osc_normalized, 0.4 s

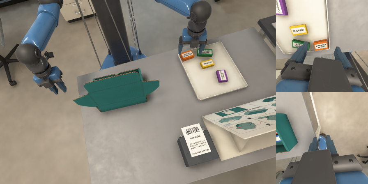R 434 -271 112, 14 1 -99, 1 -100 -1, 28. L 368 353 93, 0 0 -100, -25 -97 0, 84. Base. Camera 862 73 805, -43 0 -90, 19 98 -10

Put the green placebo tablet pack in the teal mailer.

[0.000, 0.000, 0.000, 0.000, 0.000, 0.000, 0.40, -0.137, 0.487, -0.047, 0.000, 0.001, -0.080, -0.79, 0.000, 0.000, 0.000]
